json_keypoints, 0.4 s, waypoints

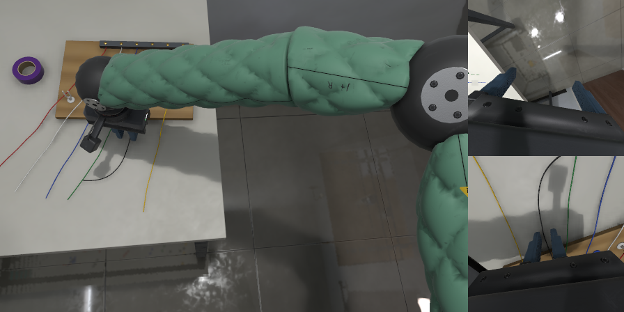R 863 -488 845, 0 0 -100, 92 40 0, 19. L 707 -15 1052, 0 0 -100, 0 100 0, 110. Camera 541 -307 1619, 13 -33 -94, -83 -55 8
{"right": {"points": [862.8, -487.7, 964.7, 845.2, -495.4, 844.7, 880.9, -479.7, 844.8]}, "left": {"points": [706.8, -15.4, 1171.7, 706.5, 49.9, 1051.9, 706.6, -80.1, 1051.5]}}

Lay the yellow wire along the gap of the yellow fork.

{"right": {"points": [842.4, -515.6, 1011.6, 809.4, -528.5, 891.5, 876.4, -502.2, 891.8]}, "left": {"points": [706.6, -15.4, 1171.9, 706.3, 50.0, 1052.1, 706.2, -80.0, 1051.7]}}
